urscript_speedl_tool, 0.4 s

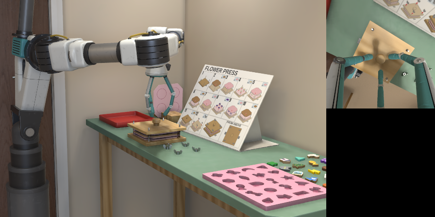R -24 413 2022, 0 100 0, 47 0 -88, 50, tips 0 -31 199, 27 16 199, -27 16 199. Base. Camera 518, 0 19 98, 100 0 0

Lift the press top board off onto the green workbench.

speedl(in_tool([-0.001, 0.001, 0.068, 0.00, 0.00, 0.00]), a=5)
rq_move(194)
set_thumb([0.000, 0.010, -0.002])
set_index([-0.013, -0.008, -0.002])
set_middle([0.010, -0.008, -0.002])
set_base([0.000, 0.000, 0.000])
